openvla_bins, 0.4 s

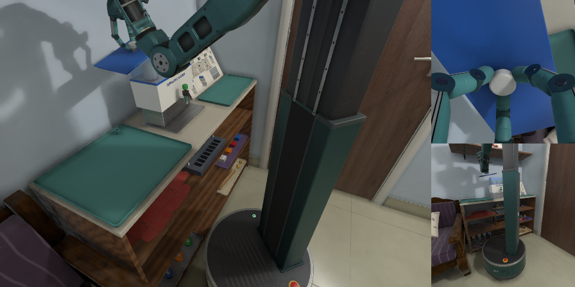R -291 -352 791, 1 65 76, 26 73 -63, 25, tips 0 -21 152, 17 10 152, -19 11 152. Base. Camera 1362, -2 -79 -61

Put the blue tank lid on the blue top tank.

153 86 183 110 122 133 17 128 128 128 128 128 128 128 128 128 128 128 128
